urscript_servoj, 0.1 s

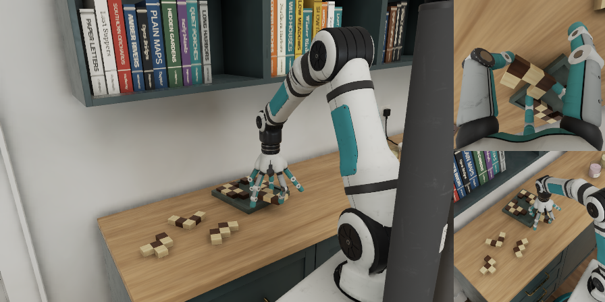R joints 25 19 108 -1 54 -12, 511 -214 64, -1 -1 -100, 97 -23 -1, 88, tips 0 -52 147, 92 -30 144, 32 43 147, -29 40 146, -100 -33 140. Torso joints 616. Base. Camera -170 560 564, 72 -62 -32, -66 -75 -4
servoj([0.4405, 0.3282, 1.8796, -0.0100, 0.9371, -0.2020])
rq_move(113)
set_thumb([0.000, -0.052, 0.147])
set_index([0.092, -0.030, 0.144])
set_middle([0.032, 0.043, 0.147])
set_ring([-0.029, 0.040, 0.146])
set_little([-0.100, -0.033, 0.140])
set_torso([0.616])
set_base([0.000, 0.000, 0.0000])

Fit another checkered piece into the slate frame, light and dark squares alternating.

servoj([0.4619, 0.3872, 1.7950, -0.0110, 0.9609, -0.6073])
rq_move(137)
set_thumb([0.000, -0.043, 0.145])
set_index([0.089, -0.030, 0.145])
set_middle([0.025, 0.034, 0.145])
set_ring([-0.025, 0.037, 0.145])
set_base([0.000, 0.000, -0.0001])
